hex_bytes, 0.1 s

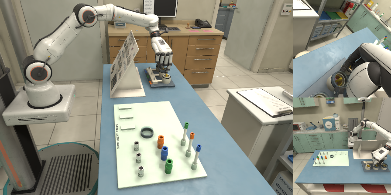R 126 470 1145, 1 100 -1, 51 -1 -86, 27, tips 17 34 176, 22 99 178, 9 64 89, -14 61 80, -31 59 72. Base. Camera 541, 2 52 86, 100 -4 0

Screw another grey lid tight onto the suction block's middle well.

8008008008117F392EE9981580D7FE800800800800800800800800800800800800800800800
